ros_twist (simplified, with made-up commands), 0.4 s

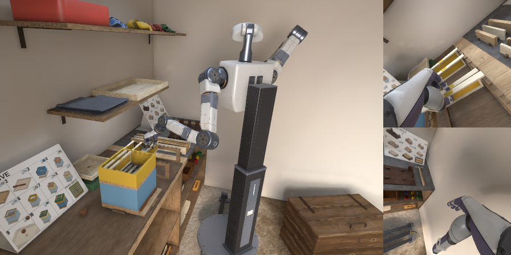R 412 -469 462, 0 0 -100, 100 0 0, 96, tips 15 -12 123, 21 106 124, 4 106 125, -13 107 122, -28 104 102. L 309 478 157, 0 0 -100, -71 -70 0, 2, tips 15 -34 124, 16 -59 126, 7 -44 65, -10 -41 58, -21 -40 53. Base. Camera -990 971 835, 80 -49 -36, -50 -86 5

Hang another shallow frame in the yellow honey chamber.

right_twist: {linear: {x: 0.000, y: 0.000, z: 0.000}, angular: {x: 0.00, y: 0.00, z: 0.00}}
right_gripper: {position: 0.096}
right_thumb: {thumb_x: 0.000, thumb_y: 0.000, thumb_z: 0.000}
right_index: {index_x: 0.000, index_y: 0.000, index_z: 0.000}
right_middle: {middle_x: 0.000, middle_y: 0.000, middle_z: 0.000}
right_ring: {ring_x: 0.000, ring_y: 0.000, ring_z: 0.000}
right_little: {little_x: 0.000, little_y: 0.000, little_z: 0.000}
left_twist: {linear: {x: -0.034, y: 0.047, z: 0.181}, angular: {x: 0.03, y: 0.00, z: -0.02}}
left_gripper: {position: 0.000}
left_thumb: {thumb_x: 0.000, thumb_y: 0.000, thumb_z: 0.000}
left_index: {index_x: 0.000, index_y: 0.000, index_z: 0.000}
left_middle: {middle_x: 0.000, middle_y: 0.000, middle_z: 0.000}
left_ring: {ring_x: 0.000, ring_y: -0.004, ring_z: -0.003}
left_little: {little_x: 0.000, little_y: 0.000, little_z: 0.000}
cmd_vel: {linear: {x: 0.000, y: 0.000}, angular: {z: 0.000}}
